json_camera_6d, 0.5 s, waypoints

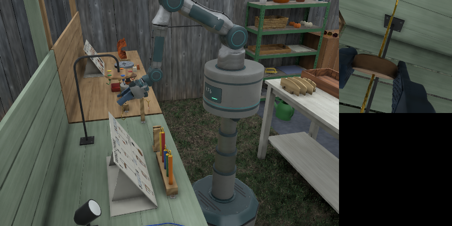R -270 -59 1539, -78 61 13, 20 44 -87, 55. Base. Camera 1676, -2 -89 -45
{"arm": {"position": [-0.270, -0.059, 1.539], "rotation": [0.592, 0.656, 0.468, 0.204, 0.441, -0.874], "gripper": 0.055}, "base": [0.000, 0.000, 0.000]}

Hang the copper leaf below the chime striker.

{"arm": {"position": [-0.270, -0.060, 1.539], "rotation": [0.593, 0.656, 0.467, 0.204, 0.439, -0.875], "gripper": 0.070}, "base": [0.000, 0.000, 0.000]}
